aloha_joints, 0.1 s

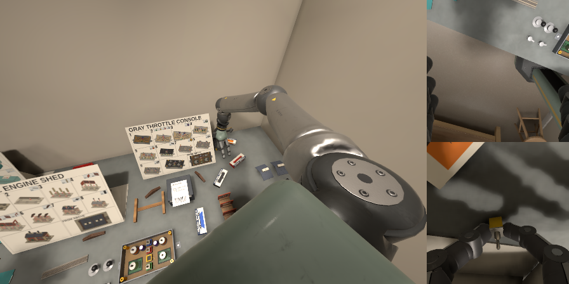R joints 82 40 -122 54 -54 29 -72, 581 -394 23, -8 22 -97, -100 -5 7, 9, tips 0 -15 144, 23 90 139, 0 11 146, -23 91 138. L joints 12 146 -26 128 -48 37 -146, 318 483 384, 0 0 -100, 0 -100 0, 126, tips 0 76 145, 23 -74 147, 0 -74 147, -23 -74 147. Torso joints 866. Base. Head -34 49. Camera 119 -44 740, 54 -37 -75, -57 -82 0
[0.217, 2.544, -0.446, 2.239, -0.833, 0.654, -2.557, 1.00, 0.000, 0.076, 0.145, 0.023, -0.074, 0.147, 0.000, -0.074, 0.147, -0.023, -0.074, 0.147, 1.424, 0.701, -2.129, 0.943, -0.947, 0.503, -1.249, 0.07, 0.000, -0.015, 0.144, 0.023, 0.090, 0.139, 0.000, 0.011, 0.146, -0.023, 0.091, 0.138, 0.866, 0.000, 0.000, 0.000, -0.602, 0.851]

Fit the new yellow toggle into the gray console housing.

[0.217, 2.544, -0.446, 2.239, -0.833, 0.653, -2.557, 1.00, 0.000, 0.076, 0.145, 0.023, -0.074, 0.147, 0.000, -0.074, 0.147, -0.023, -0.074, 0.147, 1.438, 0.710, -2.129, 0.956, -0.957, 0.502, -1.250, 0.00, 0.000, -0.004, 0.140, 0.023, 0.083, 0.143, 0.000, -0.006, 0.138, -0.023, 0.084, 0.142, 0.866, 0.000, 0.000, 0.000, -0.602, 0.851]
